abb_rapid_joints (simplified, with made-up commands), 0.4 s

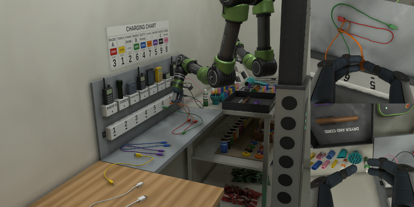R joints 44 -12 126 -20 -77 -131, 338 -490 218, 23 1 -97, 0 100 1, 21, tips 0 -19 129, 12 19 131, -12 19 131. L joints -36 12 88 -32 -112 -53, 489 -11 143, 20 -14 -97, -8 98 -16, 4, tips 0 10 128, 12 -10 130, -12 -11 132. Torso joints 816. Base. Camera -281 1555 646, 48 -83 -27, -87 -49 -6
T_ROB_R: MoveAbsJ [43.9,-12.3,125.9,-20.3,-77.3,-131.2], v10, fine, tool0;
T_ROB_R: g_MoveTo 20.7;
T_ROB_R: Set_thumb [0.0,-19.3,129.1];
T_ROB_R: Set_index [11.5,18.6,130.6];
T_ROB_R: Set_middle [-11.5,18.5,130.9];
T_ROB_L: MoveAbsJ [-36.2,11.7,88.4,-31.6,-112.0,-53.1], v10, fine, tool0;
T_ROB_L: g_MoveTo 3.5;
T_ROB_L: Set_thumb [0.0,10.2,127.7];
T_ROB_L: Set_index [11.5,-9.6,130.4];
T_ROB_L: Set_middle [-11.5,-11.3,131.8];
Set_torso [816.2];
Set_base [0.0,0.0,0.0];

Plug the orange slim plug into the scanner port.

T_ROB_R: MoveAbsJ [43.9,-12.2,125.8,-20.4,-77.3,-131.1], v10, fine, tool0;
T_ROB_R: g_MoveTo 20.9;
T_ROB_R: Set_thumb [0.0,-19.0,129.3];
T_ROB_R: Set_index [11.5,18.8,130.5];
T_ROB_R: Set_middle [-11.5,18.5,130.8];
T_ROB_L: MoveAbsJ [-36.4,17.3,91.6,-33.2,-110.8,-67.3], v200, fine, tool0;
T_ROB_L: g_MoveTo 0.0;
T_ROB_L: Set_thumb [0.0,5.1,125.7];
T_ROB_L: Set_index [11.5,-5.5,128.5];
T_ROB_L: Set_middle [-11.5,-4.3,127.8];
Set_base [-0.1,0.0,0.0];
